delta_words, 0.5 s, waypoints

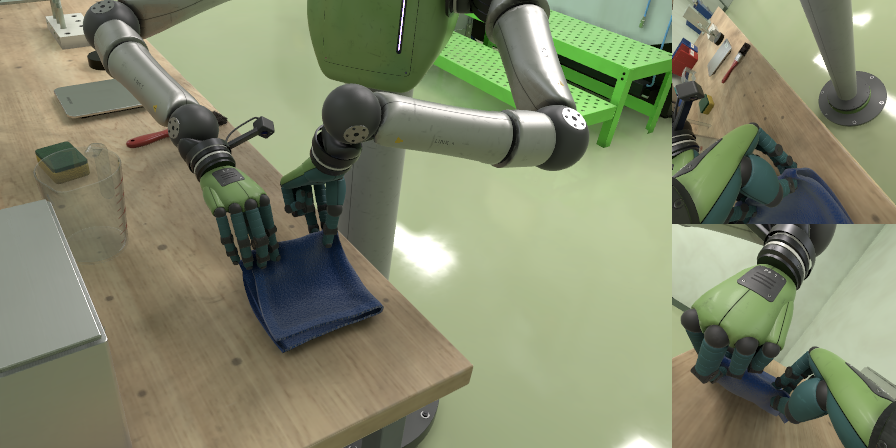R -72 535 677, 31 86 -39, 43 -50 -76, 3, tips 17 32 125, 26 49 125, 5 51 127, -13 47 122, -28 49 110. L 4 541 743, 4 96 -27, 49 -25 -84, 5, tips 14 -25 124, 24 -44 124, 7 -45 125, -10 -42 56, -22 -42 51. Camera 1511, 3 58 82, 100 -5 0

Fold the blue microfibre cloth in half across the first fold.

R left 24 down 38 away 43 tipaway 13 tipleft 7 close 3t500528490i493486493m500492496 L left 26 down 36 away 44 tipaway 6 tipleft 3 close 5t503474492i496508496m497509495r499500501l501500500
